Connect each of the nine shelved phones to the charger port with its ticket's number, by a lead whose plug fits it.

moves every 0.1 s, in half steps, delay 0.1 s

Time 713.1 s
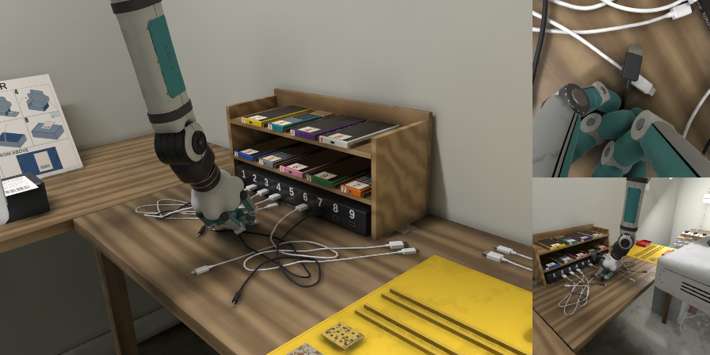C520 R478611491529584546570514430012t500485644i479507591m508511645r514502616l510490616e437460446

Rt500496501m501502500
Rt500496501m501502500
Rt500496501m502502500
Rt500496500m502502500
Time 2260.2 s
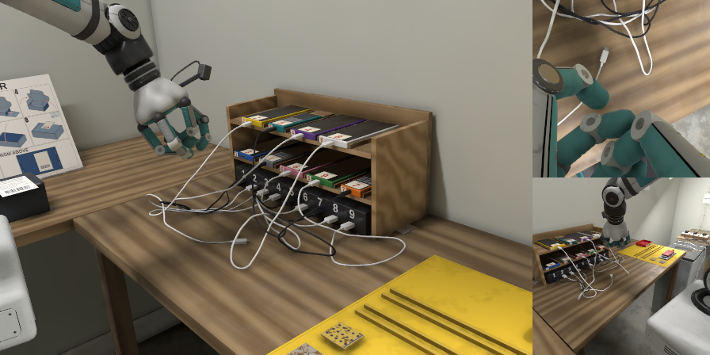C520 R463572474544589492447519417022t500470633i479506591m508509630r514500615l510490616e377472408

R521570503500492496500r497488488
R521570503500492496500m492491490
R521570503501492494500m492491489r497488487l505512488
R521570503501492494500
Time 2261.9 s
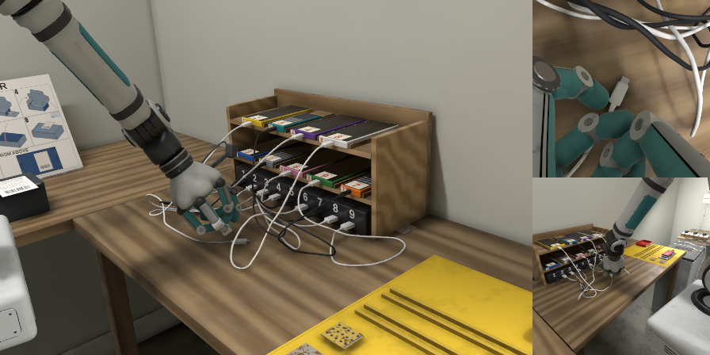C520 R475608477551586499460522411019t500470633i479506590m507507630r513500615l509489616e396476429

R515530494499500497500
R507522495
R504512497500500500500
R501504498
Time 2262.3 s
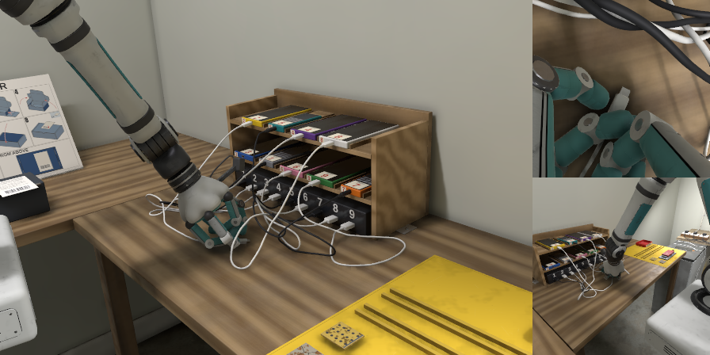C520 R478614476552585498460522411019t500470633i479506590m506507631r513500615l509489616e402479434

hold
hold
hold
hold
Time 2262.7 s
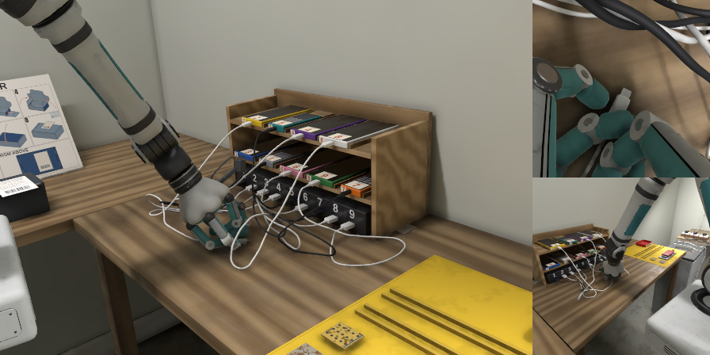C520 R478615476552586498460522411019t500470633i479506590m506507631r513500615l509489616e403479434

Rt500507500
Rt500503504
Rt500504503
Rt500510496
Rt500510496
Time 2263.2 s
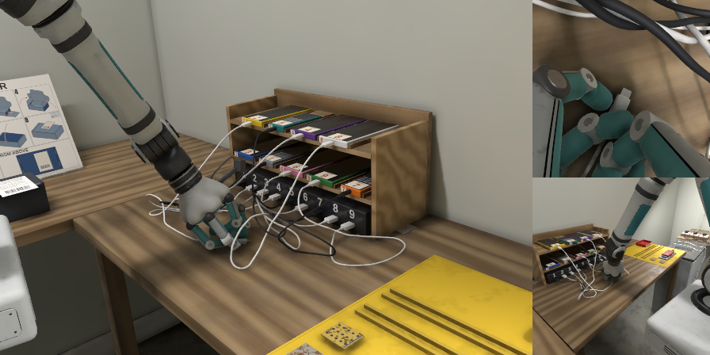C520 R478615476552586498460522411015t500477635i479506590m506507631r513500615l509489616e403479434

Rt500510496
Rt500509495
Rt500509495
Rt500509495m496496496
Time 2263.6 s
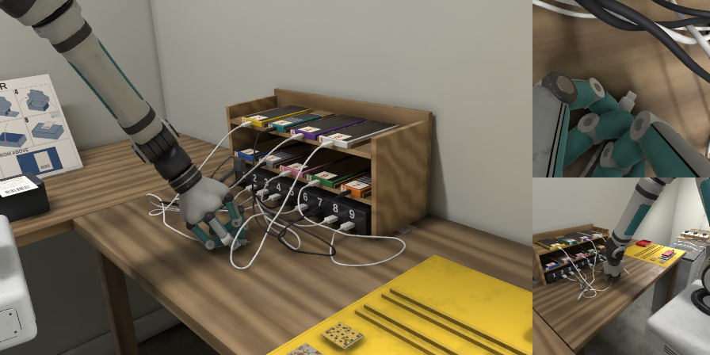C520 R478615476552586498460522411011t500484632i479507590m507509631r513500615l509489616e403479434

Rt500509495
Rt500509495
Rt500509495
Rt500509495
hold
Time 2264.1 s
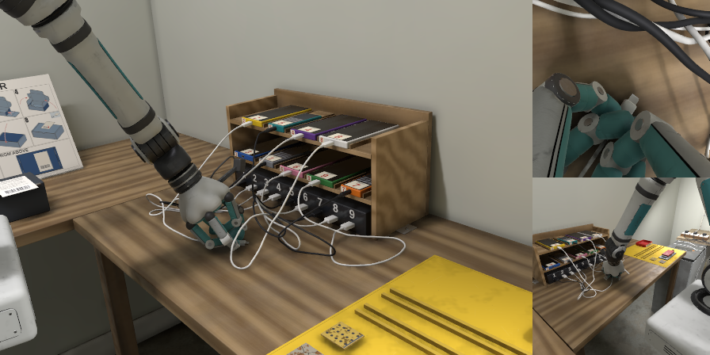C520 R478614476552586498460522411010t500487633i479507590m506511633r513500615l509489616e402479434

Rt500509495
hold
R500504496
hold
R499506497
hold
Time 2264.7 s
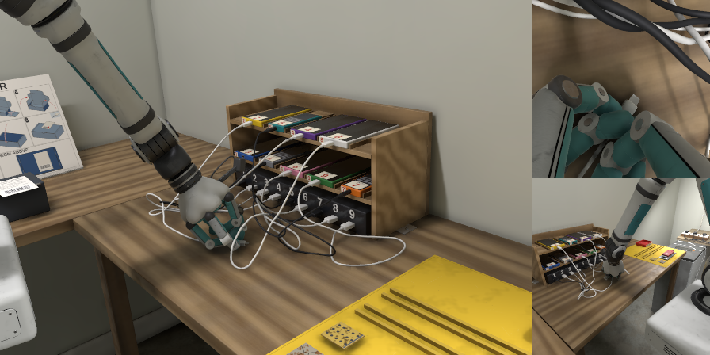C520 R478614476552585498460522411010t500487634i479507590m507511632r513500615l509489616e403479434

hold
R500504496
R500494496
R499484497
R501476498
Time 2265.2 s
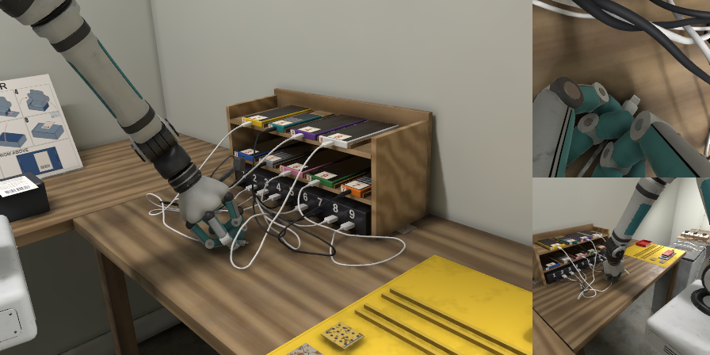C520 R478614476552586498460522411010t500488634i479507590m506512633r513500615l509489616e402479434

R499474497
R499484497
hold
hold
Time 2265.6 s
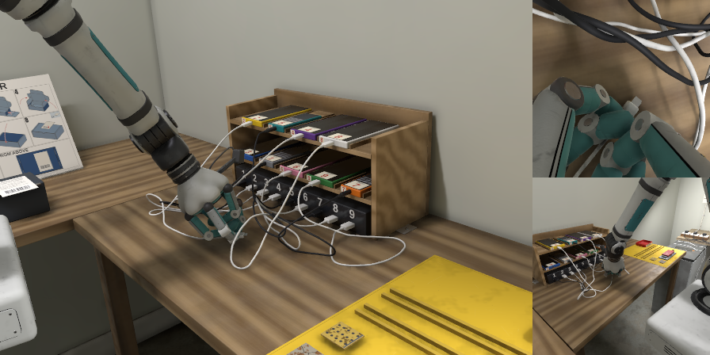C520 R478610476552586498460522411010t500489633i479507590m505513634r513500615l509489616e400477431

hold
R495486502499500497500
R490474506498498492500
R483462509497498489500
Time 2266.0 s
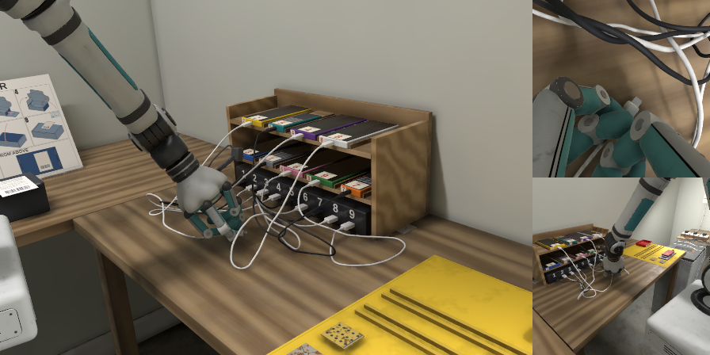C520 R477608477553585498461522411009t500489633i479507590m505513634r513500615l509489616e399477431

R481452514496498486500
R478450522494494485500
R476452530494492485500
R476456539496488486500
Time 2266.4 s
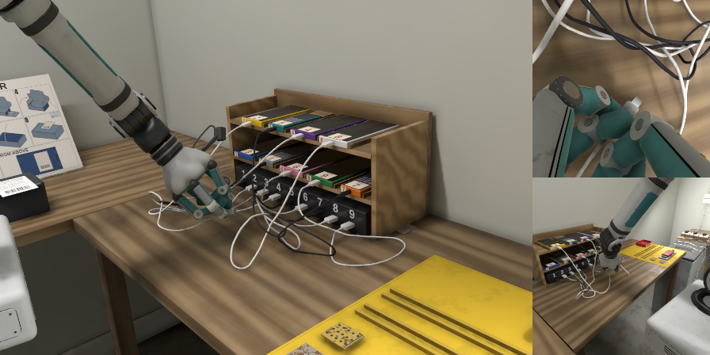C520 R472597482563578497467523408010t500489633i479507590m505513634r513500615l509489616e391475427

R476458546497484489500
R476458551497482489500
R476462551498480487500
R478468547499478490500
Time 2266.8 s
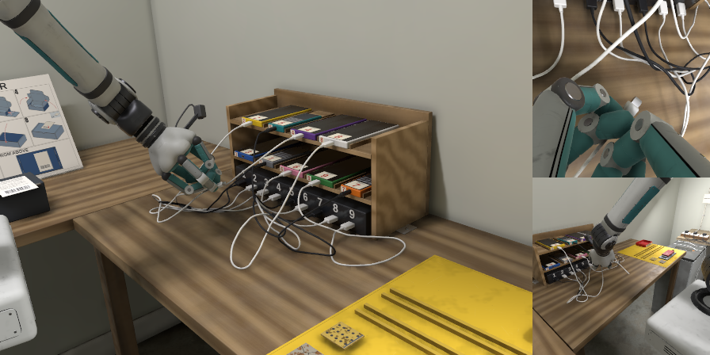C520 R468589492569572503480523405010t500489633i479507590m505513634r513500615l509489616e388474426

R480472544499474493500
R482480540498470495500
R483490539497466496500
R484492537497464498500
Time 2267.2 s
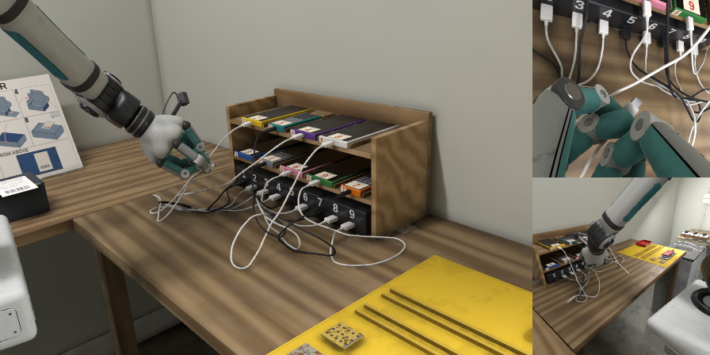C520 R463584503571569516501522402010t500489633i479507590m505513634r513500615l509489616e385473424

R482492536498464499500
R483492534498464499500
R485492535498464499500
R485498540498468499500
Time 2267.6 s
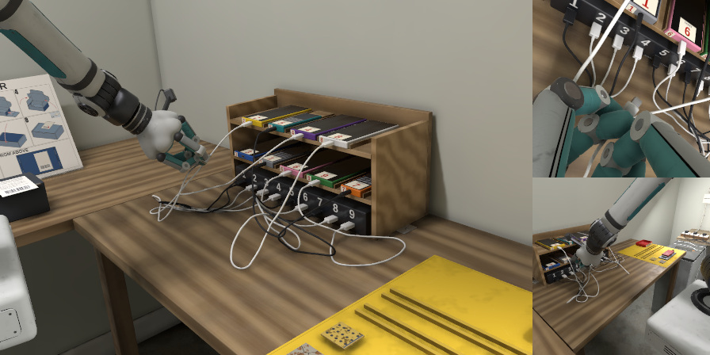C520 R459582513564568536532519407009t500489633i479507590m505513634r513500615l509489616e384473421

R485504544496472500500
R483514548495476502500
R482520549495478502500
R482522552492480502500
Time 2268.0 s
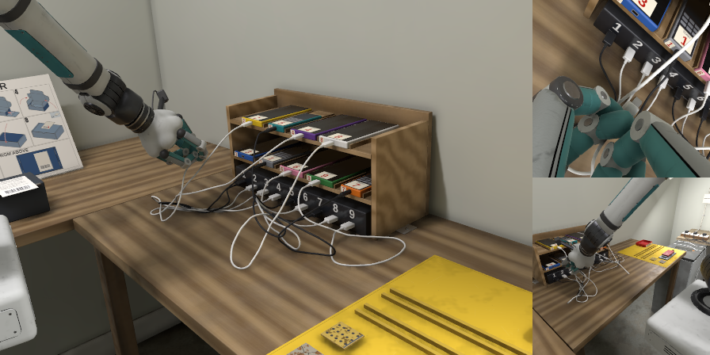C520 R456585522557570543547516413009t500489633i479507590m505513634r513500615l509489616e386474425

R482522552492482502500
R488524546492484502500
R496524539493486505500
R508528534492492507500
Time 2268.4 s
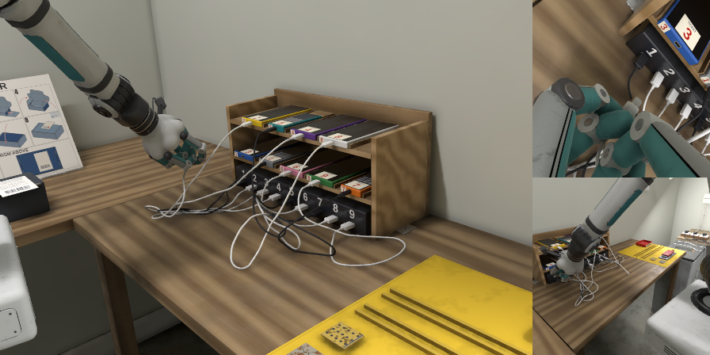C520 R452591534549574545558511419010t500489633i479507590m505513634r513500615l509489616e389476434

R517530528490496506500
R520532525490496506500
R521530523490496506500
R523526517492500507500
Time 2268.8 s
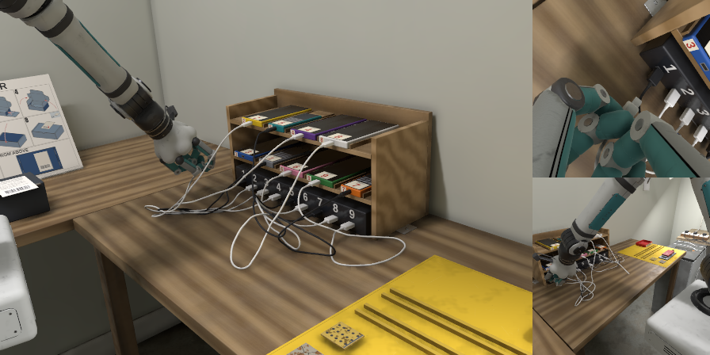C520 R456599541544580540561507421010t500489633i479507590m505513634r513500615l509489616e396482446

R523520513493502505500
R526514507495502504500
R526512503497502505500
R522508501497502505500
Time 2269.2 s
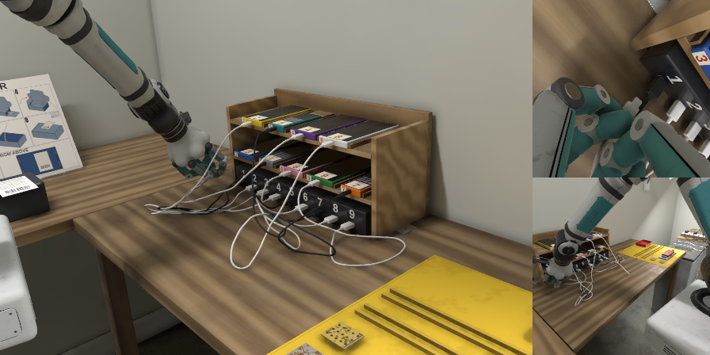C520 R461603543541584536559506420009t500489633i479507590m505513634r513500615l509489616e399485450

R513504501498502503500
R507502499
hold
hold
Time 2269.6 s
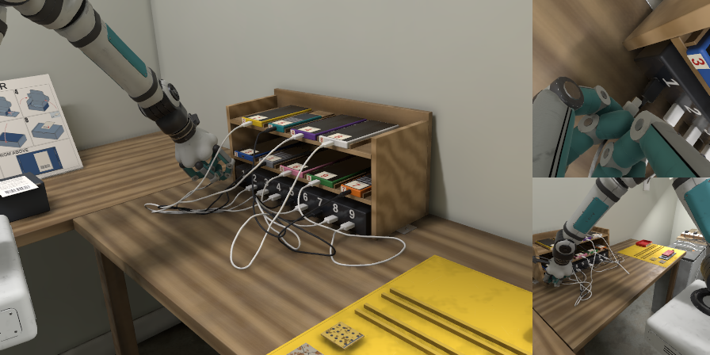C520 R464605544540585535558506419009t500489633i479507590m505513634r513500615l509489616e402487453

hold
hold
hold
R499496497
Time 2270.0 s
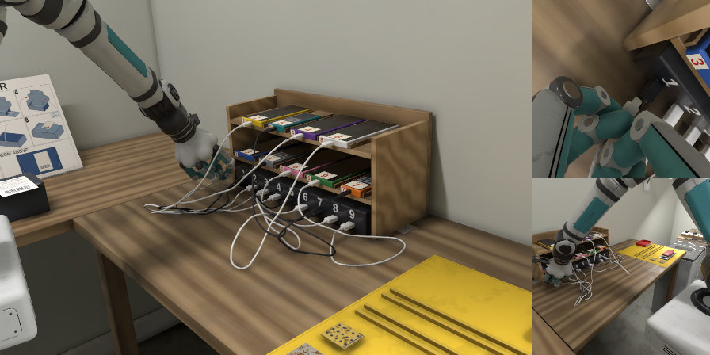C520 R464604544540585535558506419010t500489633i479507590m505513634r513500615l509489616e402486452

hold
hold
hold
R502490497497504501500
R505482496496508500500
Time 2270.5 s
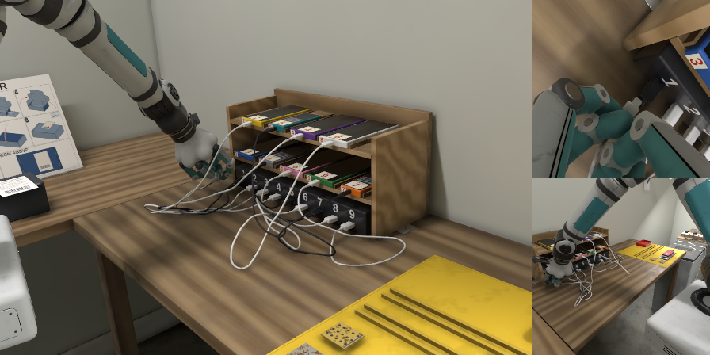C520 R464604544540585534558506419010t500489633i479507590m505513634r513500615l509489616e401486452

R508474498491510500500
R511468497488514500500
R513468498490514501500
R513470498490514501500
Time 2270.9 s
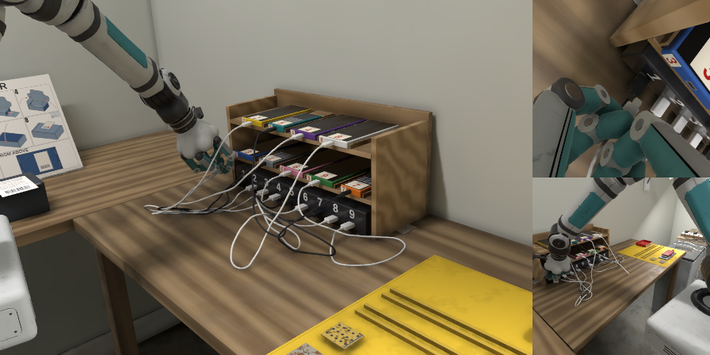C520 R466600543542587526551501414009t500489633i479507590m505513634r513500615l509489616e401486453

R516478500490512501500
R520484502493508501500
R520488502496508500500
R517490503496506500500
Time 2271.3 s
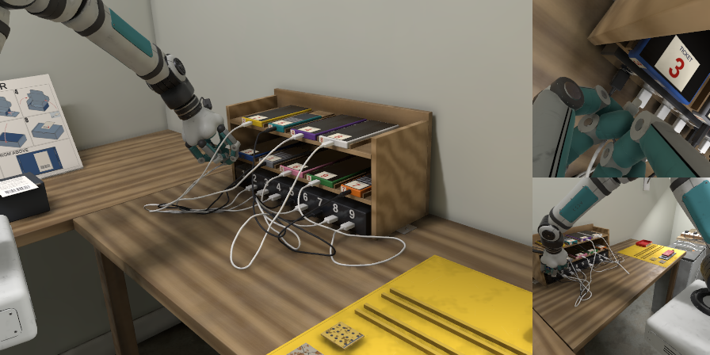C520 R470595544543589517544496410009t500489633i479507590m505513634r513500615l509489616e402488455

R511494504497504501500
R506498501
hold
hold
